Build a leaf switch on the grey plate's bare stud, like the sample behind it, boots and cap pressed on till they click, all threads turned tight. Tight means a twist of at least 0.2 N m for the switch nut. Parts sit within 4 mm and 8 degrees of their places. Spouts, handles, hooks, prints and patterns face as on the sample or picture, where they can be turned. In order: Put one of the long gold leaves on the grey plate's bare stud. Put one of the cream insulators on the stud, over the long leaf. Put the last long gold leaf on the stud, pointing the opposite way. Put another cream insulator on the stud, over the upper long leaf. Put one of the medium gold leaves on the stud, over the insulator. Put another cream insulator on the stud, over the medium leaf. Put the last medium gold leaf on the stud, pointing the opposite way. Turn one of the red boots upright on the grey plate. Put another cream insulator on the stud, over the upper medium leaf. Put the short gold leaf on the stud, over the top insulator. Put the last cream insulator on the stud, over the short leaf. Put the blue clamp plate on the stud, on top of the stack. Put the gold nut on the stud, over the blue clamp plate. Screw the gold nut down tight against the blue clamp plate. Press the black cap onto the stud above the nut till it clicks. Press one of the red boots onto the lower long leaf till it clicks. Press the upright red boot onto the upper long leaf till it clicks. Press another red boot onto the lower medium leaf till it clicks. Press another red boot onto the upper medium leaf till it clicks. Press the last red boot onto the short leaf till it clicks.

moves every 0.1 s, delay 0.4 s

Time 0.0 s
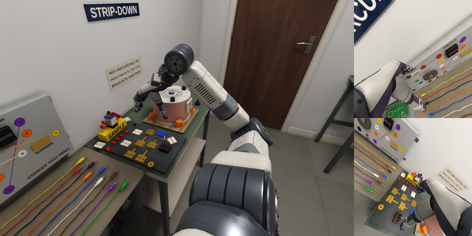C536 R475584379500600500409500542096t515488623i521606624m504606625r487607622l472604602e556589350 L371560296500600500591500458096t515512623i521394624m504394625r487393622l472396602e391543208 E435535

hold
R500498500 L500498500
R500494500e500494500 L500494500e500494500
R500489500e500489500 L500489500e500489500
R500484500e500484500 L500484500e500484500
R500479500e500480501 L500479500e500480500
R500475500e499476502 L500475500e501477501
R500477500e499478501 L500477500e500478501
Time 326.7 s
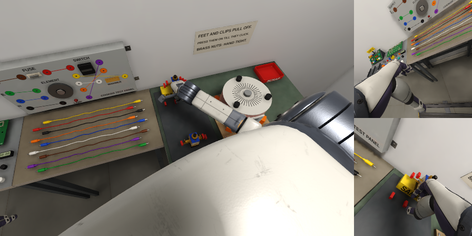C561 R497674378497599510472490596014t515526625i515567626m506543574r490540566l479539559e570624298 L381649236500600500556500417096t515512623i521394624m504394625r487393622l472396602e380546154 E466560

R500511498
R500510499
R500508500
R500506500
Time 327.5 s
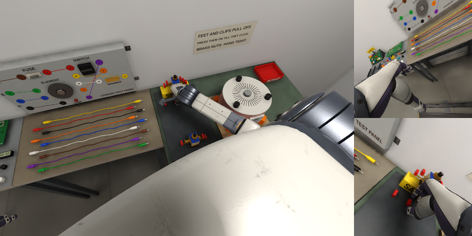C561 R496680377496599510471489595014t515526625i515567626m506543574r490540566l479539559e570625297 L381649236500600500556500417096t515512623i521394624m504394625r487393622l472396602e380546154 E466560

Rt500507500i500494500
hold
Ri501494500
Rt500502500i501495500
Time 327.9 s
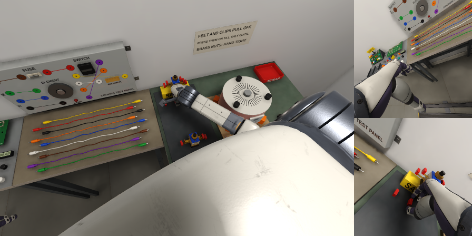C561 R496680377496599510471489595014t515526625i515567626m506543574r490540566l479539559e569625297 L381649236500600500556500417096t515512623i521394624m504394625r487393622l472396602e380546154 E466560

Rt501509497i502492497m500500499r500500499
Rt501517494i502485494m500500497r500500497l500500498
Rt502522492i503480492
Rm500500497r500500497l501500497
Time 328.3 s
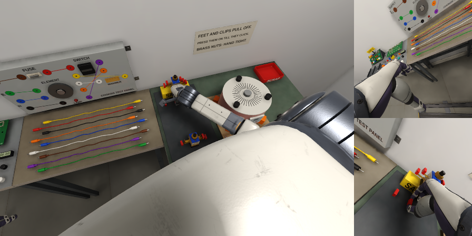C561 R496680377496599510471489595007t515531625i515563626m506543574r490540566l479539559e569625297 L381649236500600500556500417096t515512623i521394624m504394625r487393622l472396602e380546154 E466560

Rm500500497r500500497
Rm500500497l501500498
Rm500500497r500500497l500500498
hold
Rt503520493m500500497r500500497l500500498
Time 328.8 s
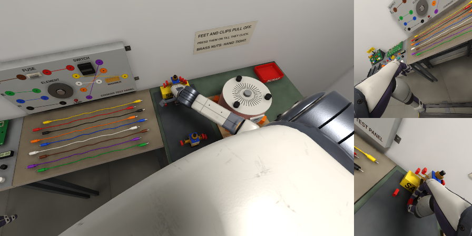C561 R496680377496599510471489595005t515533624i515561625m507544571r490540563l479539557e569625296 L381649236500600500556500417096t515512623i521394624m504394625r487393622l472396602e380546154 E466560

R501498497e504499500
R502494491m500500497r499501498l500501498e508498497
R504490481e512499490
R505488469e515500482
R507487458499501499500m500501498r500501499l500501499e518499475
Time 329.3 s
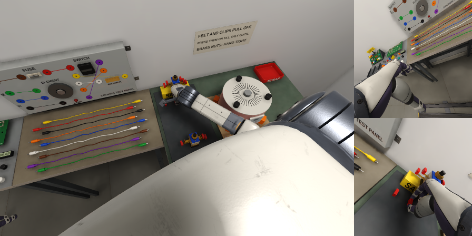C561 R496680377496599510471489595005t515533624i515561625m507544566r491540559l479539554e570625296 L381649236500600500556500417096t515512623i521394624m504394625r487393622l472396602e380546154 E466560

R509486452498501499500
R509487448
R509488448498500499500r500501499l500501499
R510487447498500499500
